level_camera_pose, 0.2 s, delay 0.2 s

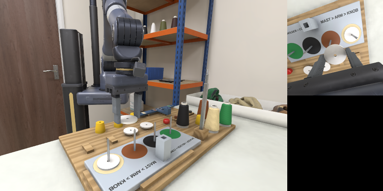R -44 142 380, -1 100 0, -75 0 -66, 57. Base. Camera 284, 0 21 98, 100 -2 0
R489536345499600500425500434057 B500500500

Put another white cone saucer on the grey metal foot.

R495540344500600500425500434051
